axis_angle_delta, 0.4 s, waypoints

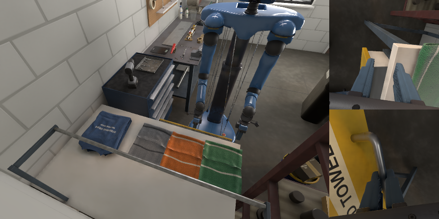R 463 -174 717, 51 0 -86, -86 0 -51, 12. L 514 160 860, 31 0 -95, 95 0 31, 35. Base. Camera 1331 -99 1902, -63 -25 -74, -36 93 -2

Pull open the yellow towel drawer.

right position: -16.6 0.0 0.0; rotation: 0.35 0.76 -0.55 0.6; gripper: 0.0
left position: -0.1 0.0 0.1; rotation: 0.11 -0.99 -0.02 0.1
base: 0.0 0.0 0.0
